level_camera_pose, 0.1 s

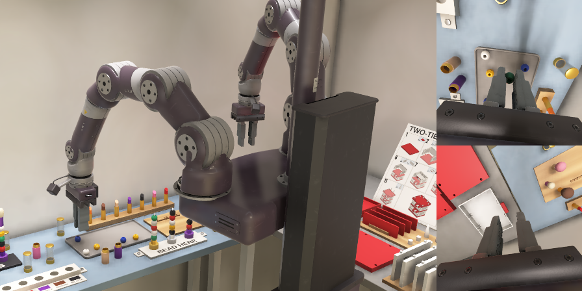R 122 661 1965, 0 100 -1, -93 0 -38, 26. L -341 829 1665, 0 100 1, -59 -1 81, 16. Base. Camera 902, 2 33 94, 100 -5 0
R530665741500600499407500462026 L415707666500600501441499581016 B500500500

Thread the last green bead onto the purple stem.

L418694667500600501435500576011
